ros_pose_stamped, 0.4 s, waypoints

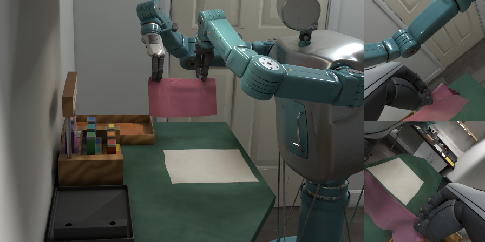R 607 -90 990, 1 0 -100, 13 99 0, 0, tips 18 38 122, 21 52 124, 5 45 124. L 456 -73 991, 0 0 -100, 5 100 0, 0, tips 16 -48 124, 21 -61 124, 5 -55 126. Base. Camera 1019 1520 1416, -28 -90 -32, -96 28 4
right_pose: {position: {x: 0.6073, y: -0.0902, z: 0.9903}, orientation: {x: 0.065, y: 0.998, z: 0.000, w: 0.004}}
right_gripper: {position: 0.0000}
right_thumb: {thumb_x: 0.0176, thumb_y: 0.0381, thumb_z: 0.1224}
right_index: {index_x: 0.0210, index_y: 0.0522, index_z: 0.1237}
right_middle: {middle_x: 0.0052, middle_y: 0.0452, middle_z: 0.1245}
left_pose: {position: {x: 0.4560, y: -0.0733, z: 0.9912}, orientation: {x: 0.027, y: 1.000, z: 0.001, w: 0.000}}
left_gripper: {position: 0.0000}
left_thumb: {thumb_x: 0.0161, thumb_y: -0.0476, thumb_z: 0.1238}
left_index: {index_x: 0.0208, index_y: -0.0610, index_z: 0.1243}
left_middle: {middle_x: 0.0046, middle_y: -0.0549, middle_z: 0.1257}
base: {forward: 0.0000, left: 0.0000, turn_left: 0.000}

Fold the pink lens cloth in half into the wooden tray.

right_pose: {position: {x: 0.6096, y: -0.0906, z: 0.9886}, orientation: {x: 0.065, y: 0.998, z: 0.000, w: 0.002}}
right_thumb: {thumb_x: 0.0174, thumb_y: 0.0507, thumb_z: 0.1176}
right_index: {index_x: 0.0203, index_y: 0.0439, index_z: 0.1200}
right_middle: {middle_x: 0.0043, middle_y: 0.0406, middle_z: 0.1222}
left_pose: {position: {x: 0.4583, y: -0.0735, z: 0.9898}, orientation: {x: 0.027, y: 1.000, z: 0.001, w: -0.002}}
left_gripper: {position: 0.0005}
left_thumb: {thumb_x: 0.0172, thumb_y: -0.0645, thumb_z: 0.1166}
left_index: {index_x: 0.0201, index_y: -0.0537, index_z: 0.1214}
left_middle: {middle_x: 0.0049, middle_y: -0.0474, middle_z: 0.1223}
base: {forward: 0.0949, left: -0.0018, turn_left: -0.002}
